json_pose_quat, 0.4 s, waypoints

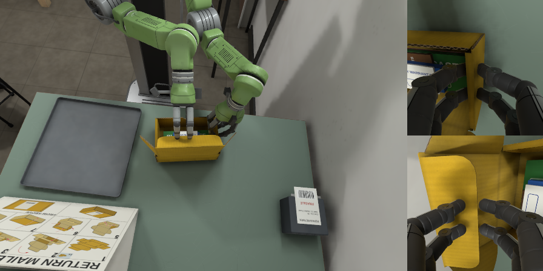R 535 210 175, 72 9 -68, -68 -8 -73, 16, tips 18 -19 145, 18 13 144, -18 13 144, -18 -20 145. L 460 326 65, 16 -22 -96, -11 97 -24, 3, tips 18 8 146, 18 -12 146, -18 -12 146, -18 8 146. Base. Camera 825 229 808, -41 6 -91, -7 99 10
{"right": {"position": [0.535, 0.210, 0.175], "rotation": [0.300, -0.688, 0.607, -0.262], "gripper": 0.016, "thumb": [0.018, -0.019, 0.145], "index": [0.018, 0.013, 0.144], "middle": [-0.018, 0.013, 0.144], "ring": [-0.018, -0.020, 0.145]}, "left": {"position": [0.460, 0.326, 0.065], "rotation": [0.075, -0.063, 0.989, -0.115], "gripper": 0.003, "thumb": [0.018, 0.008, 0.146], "index": [0.018, -0.012, 0.146], "middle": [-0.018, -0.012, 0.146], "ring": [-0.018, 0.008, 0.146]}, "base": [0.000, 0.000, 0.000]}

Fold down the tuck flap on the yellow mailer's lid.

{"right": {"position": [0.536, 0.209, 0.159], "rotation": [0.294, -0.690, 0.608, -0.260], "gripper": 0.027, "thumb": [0.018, -0.021, 0.147], "index": [0.018, 0.021, 0.147], "middle": [-0.018, 0.021, 0.147], "ring": [-0.018, -0.022, 0.147]}, "left": {"position": [0.460, 0.326, 0.066], "rotation": [0.076, -0.062, 0.988, -0.116], "gripper": 0.000, "thumb": [0.018, -0.014, 0.133], "index": [0.018, 0.023, 0.124], "middle": [-0.018, 0.023, 0.125], "ring": [-0.018, -0.023, 0.127]}}
